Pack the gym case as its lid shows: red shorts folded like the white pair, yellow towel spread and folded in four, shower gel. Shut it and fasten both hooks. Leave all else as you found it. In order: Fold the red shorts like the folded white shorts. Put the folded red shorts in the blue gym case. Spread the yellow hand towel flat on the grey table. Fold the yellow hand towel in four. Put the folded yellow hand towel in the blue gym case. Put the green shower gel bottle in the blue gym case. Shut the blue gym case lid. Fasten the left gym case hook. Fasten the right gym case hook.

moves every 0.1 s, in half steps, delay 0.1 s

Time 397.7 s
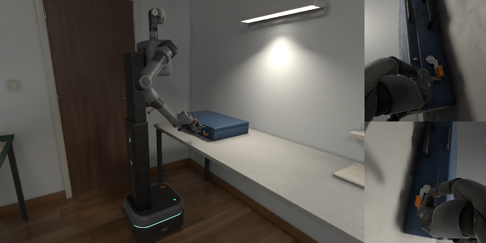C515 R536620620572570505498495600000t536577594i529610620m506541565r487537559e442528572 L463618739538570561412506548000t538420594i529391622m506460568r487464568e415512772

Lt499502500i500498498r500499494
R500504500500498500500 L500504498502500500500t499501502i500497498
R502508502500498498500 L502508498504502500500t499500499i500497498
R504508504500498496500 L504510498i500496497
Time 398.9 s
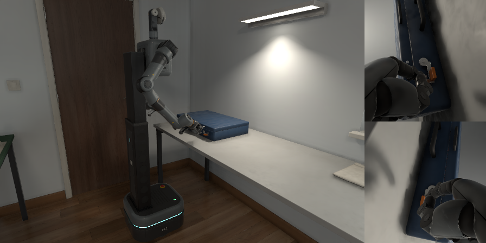C515 R538624621575566507494497600000t536577594i529610620m506541565r487537559e444532576 L465623738541566563414504551000t536422594i529394623m506460564r487462559e417518769

R504510502 L502512498502502500500
R504510504498498498500 L502510498504502500500
R504508504498498498500 L504510498
R504508502500498498500 L504510498502502500500
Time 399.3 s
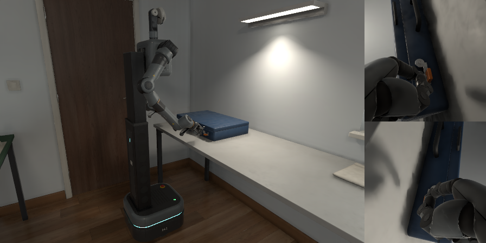C515 R539626622576565507493497600000t536577594i529610620m506541565r487537559e445533578 L465625738542564564415503552000t536422594i529394623m506460564r487462559e417519768

R502510502500498496500 L504510498504502500500
R504510504498498496500 L502510498
R504508504498498498500 L502512500502502498500
R504508502498498498500 L502512498502502498500
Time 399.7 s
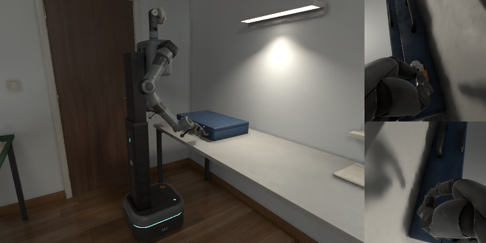C515 R540628623578563508491498600000t536577594i529610620m506541565r487537559e446535580 L466628738542563565415502553000t536422594i529394623m506460564r487462559e418522767

R504510502500498498500 L502510498504502500500
R504510502500498498500 L504510498504502500500
R504510502500498496500 L504510498
R504508504 L504510498502502498500
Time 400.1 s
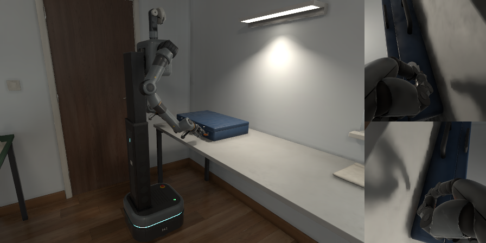C515 R540630623578562509489499599000t536577594i529610620m506541565r487537559e447537581 L467630737544561566416501555000t536422594i529394623m506460564r487462559e419524765

R504508504498498498500 L504512498504502498500
R504508502498498498500 L504512498
R504510502500498496500 L502510498502502500500
R504510502500498496500 L502510500502502500500
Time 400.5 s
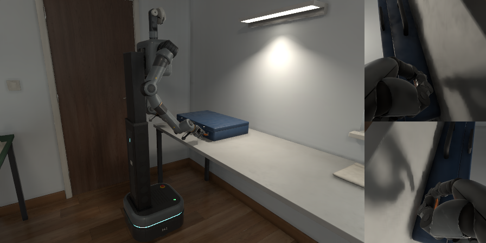C515 R541632624580559510488499599000t536577594i529610620m506541565r487537559e449539583 L468633737545559567417501556000t536422594i529394623m506460564r487462559e420527763

R504508504 L504510498502502500500
R506506504 L506506500
R510502505 L508504505
R510502505 L509502507
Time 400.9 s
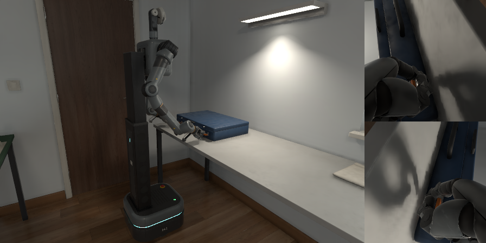C515 R542634625581558511487499599000t536577594i529610620m506541565r487537559e450540584 L469634737546558567418500557000t536422594i529394623m506460564r487462559e420528762

R509502507e511502493 L510500505
R509502507e513502491 L510500505
R510502505e510502495 L509502507
R510502505 L509502507
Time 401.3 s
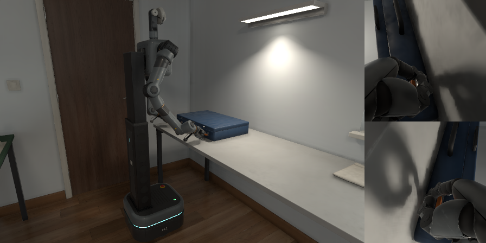C515 R545634627581558511487499599000t536577594i529610620m506541565r487537559e453540583 L471635738546558567418500557000t536422594i529394623m506460564r487462559e421527763

R509502507 L509502507
R508498505 L507498507
R508494501500498500500 L505494506
R506492499 L501492506
